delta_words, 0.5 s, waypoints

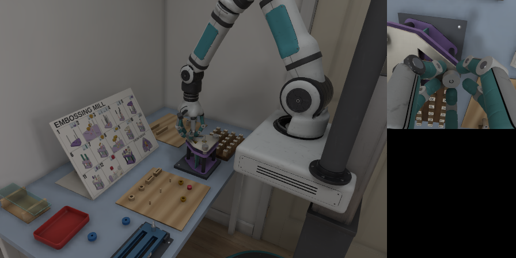R 11 542 997, 0 100 0, -24 0 97, 34, tips 0 -25 147, 23 -8 147, 15 20 147, -14 20 146, -24 -8 147. Base. Camera 686, 2 46 89, 100 -5 0

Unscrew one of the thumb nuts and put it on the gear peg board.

R up 1 cw 60 close 1i500500500m500500500r500500500l500500500 B500500500
